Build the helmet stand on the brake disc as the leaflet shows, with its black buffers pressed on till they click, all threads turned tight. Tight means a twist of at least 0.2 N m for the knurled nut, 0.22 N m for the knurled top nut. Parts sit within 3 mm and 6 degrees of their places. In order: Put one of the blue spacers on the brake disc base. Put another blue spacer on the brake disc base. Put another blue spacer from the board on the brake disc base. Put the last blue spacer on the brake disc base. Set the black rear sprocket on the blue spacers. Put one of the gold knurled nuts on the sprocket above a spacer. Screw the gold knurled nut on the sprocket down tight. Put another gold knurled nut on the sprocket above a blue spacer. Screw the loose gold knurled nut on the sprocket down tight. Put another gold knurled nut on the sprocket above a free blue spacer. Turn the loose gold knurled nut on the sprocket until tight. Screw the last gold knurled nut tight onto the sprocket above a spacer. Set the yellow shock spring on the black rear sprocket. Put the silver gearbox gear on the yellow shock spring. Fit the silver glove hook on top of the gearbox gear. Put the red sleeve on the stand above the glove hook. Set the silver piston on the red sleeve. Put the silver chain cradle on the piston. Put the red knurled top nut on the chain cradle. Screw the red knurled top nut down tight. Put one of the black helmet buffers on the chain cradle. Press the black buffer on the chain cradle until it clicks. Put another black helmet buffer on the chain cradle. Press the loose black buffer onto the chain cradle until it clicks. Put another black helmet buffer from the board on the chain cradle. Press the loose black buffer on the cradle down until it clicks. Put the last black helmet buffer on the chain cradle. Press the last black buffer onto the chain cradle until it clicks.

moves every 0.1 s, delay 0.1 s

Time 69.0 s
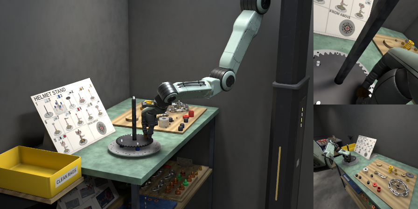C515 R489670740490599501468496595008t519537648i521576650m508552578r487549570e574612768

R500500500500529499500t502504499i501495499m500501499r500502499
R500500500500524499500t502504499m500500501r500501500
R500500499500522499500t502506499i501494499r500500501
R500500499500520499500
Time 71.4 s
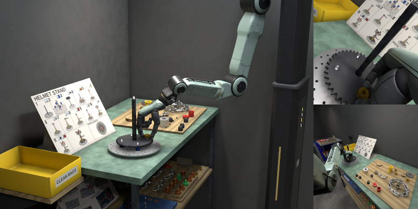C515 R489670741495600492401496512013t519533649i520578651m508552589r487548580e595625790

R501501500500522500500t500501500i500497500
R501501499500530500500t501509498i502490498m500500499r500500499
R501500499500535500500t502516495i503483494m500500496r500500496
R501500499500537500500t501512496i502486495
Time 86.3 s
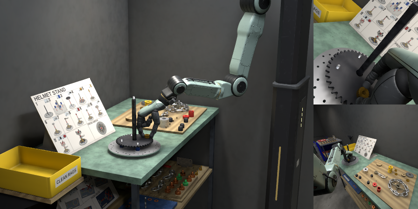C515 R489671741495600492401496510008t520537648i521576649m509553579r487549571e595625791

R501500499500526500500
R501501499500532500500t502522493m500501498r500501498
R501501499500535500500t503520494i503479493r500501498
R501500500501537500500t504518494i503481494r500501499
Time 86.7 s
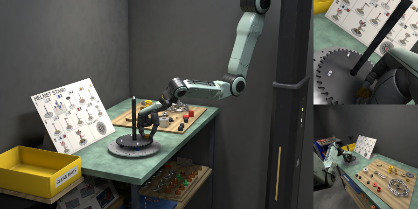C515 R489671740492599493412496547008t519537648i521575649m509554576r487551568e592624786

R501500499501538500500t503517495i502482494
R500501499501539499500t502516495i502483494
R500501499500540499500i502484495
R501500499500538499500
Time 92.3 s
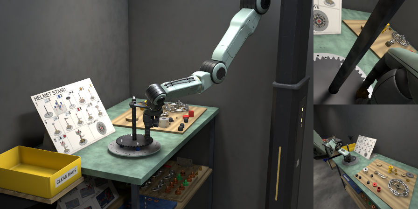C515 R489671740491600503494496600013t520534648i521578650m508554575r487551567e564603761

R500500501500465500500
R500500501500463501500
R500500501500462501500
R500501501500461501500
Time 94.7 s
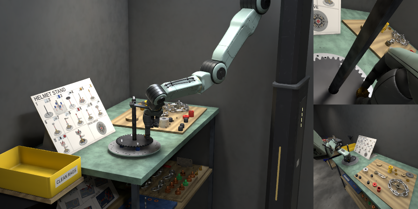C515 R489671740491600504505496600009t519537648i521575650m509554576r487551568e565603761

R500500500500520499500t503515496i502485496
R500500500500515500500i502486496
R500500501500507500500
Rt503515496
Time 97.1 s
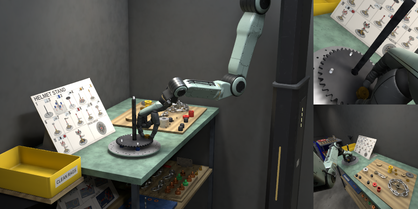C515 R489671741494600494404496529014t519533648i521580650m508552587r487548578e592624787

R499500500499485501500t500502500i500498500r500500501
R499500500499499500500t501509498i501491498m500500499r500500498
R500500499499516500500t502518495i503482495m500500496r500500496
R501500499500527500500t502525492i503476492
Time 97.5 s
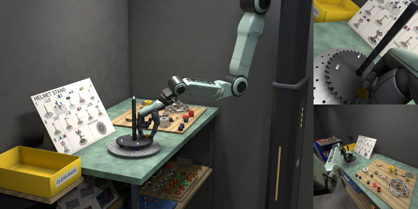C515 R489671741495600492401496515010t520535648i521576650m508552588r487549578e595626791

R501500499500533500500i503478492m500500496r500500496
R501500499500536500500t504523493i503478492m500500496r500500497
R500500499500538500500t505522493m500500496r500500497
R500500499501539499500t505521494i503480493m500500496r500501497
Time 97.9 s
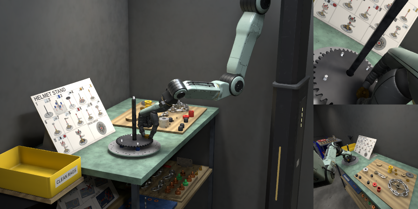C515 R489671740491599495421496561008t517537648i521575650m508553583r487549574e590623783

R501500499501539499500t505519494i503482494m500500496r500501497
R500500499501540499500t505518495i503483495r500501497
R500500499500538499500t505517495i503484495m500500497r500501497
R500500499500534499500i502485495m500501497
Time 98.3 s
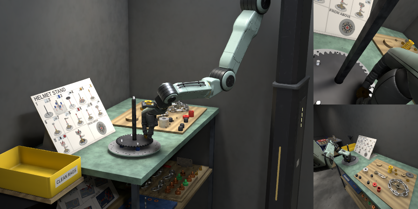C515 R489671740490599501468496595008t518537648i521576650m508553578r487550570e576614769

R500500500500531499500t505515496r500501498
R500500500500527499500t504515496i502486496m500501499r500501499
R500500500500523499500
R500500500500521499500t503516496i502485496
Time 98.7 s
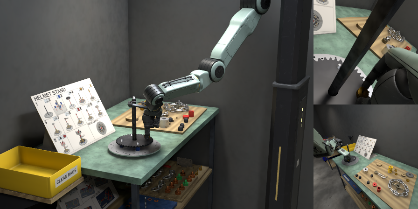C515 R489671740491600505511496599009t519537648i521575650m508554576r487551568e562601760

R500500500500517499500t502509498i501492498
R500499500500511499500t500501500i500499500
R500500501500502500500t500499500i500500499
R500500501500491500500i499501500
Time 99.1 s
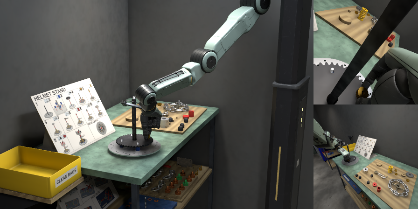C515 R489671740493600507532496595011t519535649i521577650m508554576r487551568e553589755

R501500501500483500500t501499500i500501500
R501500501500481500500i500501500
R500500501500478500500
R500500500500473500500
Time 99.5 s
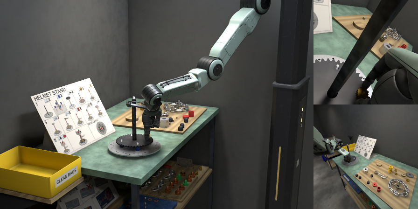C515 R489671740492600505508496600013t519534649i521578650m508554576r487551568e560598759

R501500501500470500500
R500500501500467501500m500499501r500499501
R500500501500464501500
R500500501500462501500m500500501
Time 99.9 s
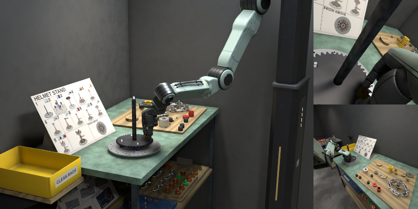C515 R489671740491600500461496592013t519534649i521578650m508553576r487551568e574612767

R500501501500461501500t500499500
R500501501499461501500m500500504r500499503
R499500501499462501500m500500502r500499504
R499500500499464501500m500500502
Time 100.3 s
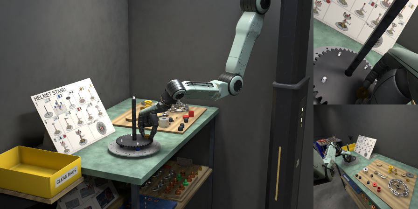C515 R489671740493600495417496555014t519533649i521579650m508553579r487550570e588622781

R499500500499467501500m500500502r500500502
R499500501499471500500t500503500m500499510r500499508
R499500500499482500500t501501500r500499507
R499500500499496501500t501508498i501493498m500500505r500500504
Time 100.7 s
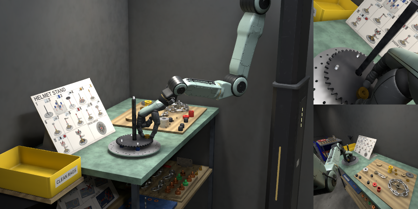C515 R489671741495600492401496512012t519534649i521579650m508552585r487548577e595625790

R500500499500513500500t501516496i502484496m500501498r500501497
R501501499500526500500t502525492i503477492m500500496r500500496
R501500499500532500500m500500496
R501500499500535500500t504523492m500500496r500500497
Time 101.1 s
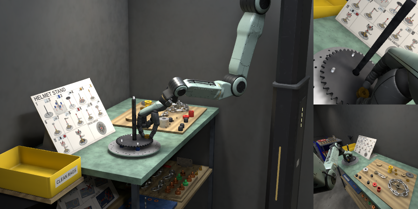C515 R489671740493600493406496535008t519537648i521576649m508552585r487549576e594625788

R500500499500537500500i504478492m500500496r500500497
R500500499500539500500m500500496r500500497
R500500499501540499500m500500496r500501497
R500500499501540499500
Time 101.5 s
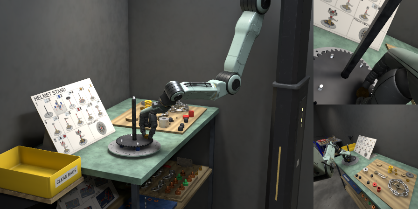C515 R489671740490599497440496580007t519538648i521576649m509553580r487549572e584620777

R500500499500538499500m500501497r500501497
R500500500500535499500
R500499500501532499500t503522493m500501498r500501498
R500499500500528499500
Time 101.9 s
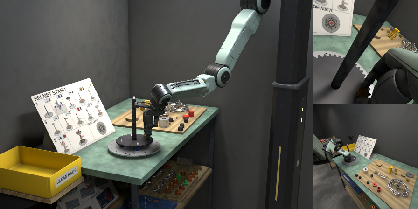C515 R489671740490599503490496599008t519537648i521576649m509553577r487550569e570608764

R500500500500523499500r500502499
R500500500500521499500
R500499500500518499500
R500499501500510499500
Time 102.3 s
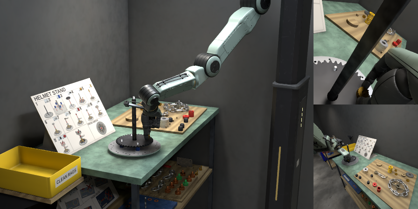C515 R489671740492599506525496597008t519537648i522575649m509554576r487552568e557594757

hold
Rt504522493i503479493
R501500501
Rt502515496i501487496
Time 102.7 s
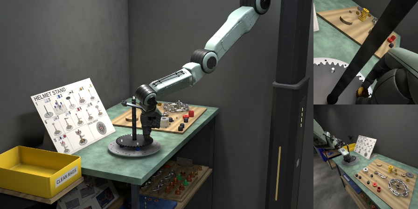C515 R489671740493600507530496595009t520537648i522575649m509554576r487552568e553589755

R500500500500502500500t500504499i501497499
Rt499500500i500501500
R500500500500493500500t499500500
R500500501500484500500t499500500i500501500
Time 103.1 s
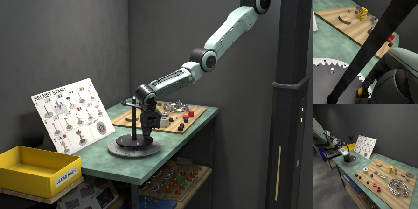C515 R489671740493600507531496595011t520535648i521577649m509554576r487552568e552588755

R501500501500481500500
R501500501500479500500
R501500501500474501500t500501499
R501500501500471501500
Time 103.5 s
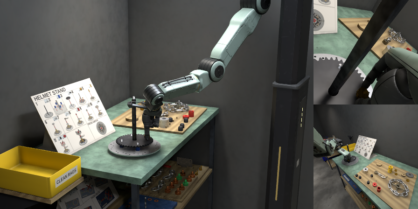C515 R489671740492600504500496600012t519534649i521578649m509554576r487552568e562600760

R500500501500467501500
R500500501500464501500
R500500501500462500500
R500500501500461500500
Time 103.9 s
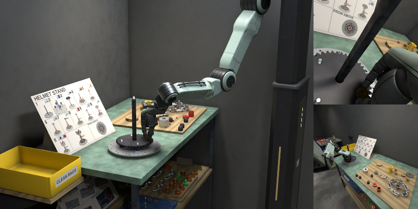C515 R489671740491600499451496587012t519535648i521578649m509554576r487552568e577614770

R499500501499461501500
R499500501499462501500
R500500500499464501500
R499500500499466501500
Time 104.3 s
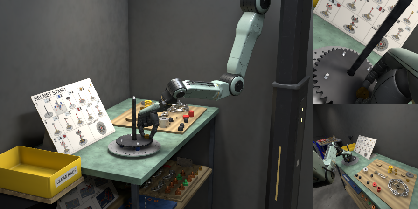C515 R489671740493600495411496546012t519535648i521578649m509554576r487552568e590623783

R499500500499470501500t500502500i499499500m499499514r500496512
R499500500499480501500t501511498i501489498m499499511r500497509
Rt502520494i503481494m500500505r500499504
R500500500499509500500t502522493i503479493m500500496r500500497
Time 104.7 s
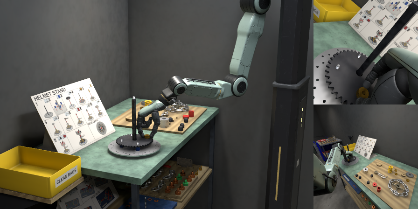C515 R489671741495600492401496510009t520537648i521576649m508552586r487549577e595626791

R500500499500524500500t502523492i503478492r500500497
R500500499500531500500m500500496r500500497
R501500499500534500500m500500496r500501497
R501500500500536500500t504523493r500501497
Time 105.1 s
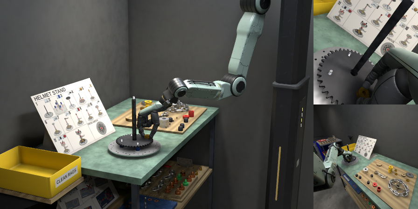C515 R489671740492599494410496544007t518538647i521575649m508553581r487549572e592624786

R501500500500538499500m500500497r500501497
R500500499501540499500
R500500499501540499500t504522493i504479493m500501498r500501498
R501500500500538499500t504521493i503480493m500501498
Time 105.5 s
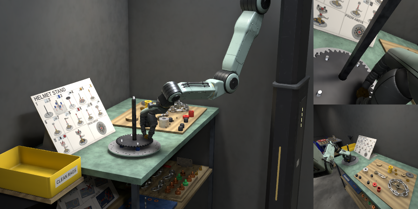C515 R489671740490599499450496587007t519538648i521575649m508553577r487550569e581617774

R501500500500535499500
R500500500501532499500t503520494i502481494
R500500500500528499500
R500500500500523500500r499501499
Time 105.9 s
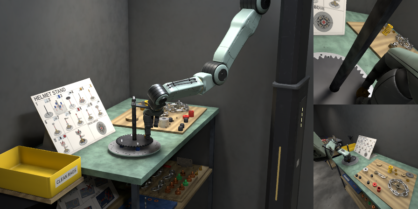C515 R489671740491600504499496600008t519537648i521576649m508554576r487551568e566605762

R500500500500521500500t503519494i503482494
R500500500500519499500t502514496i502487496
R501500501500514499500t501505499i501496499r501499500
R501500501t500499500i500501500r501499501
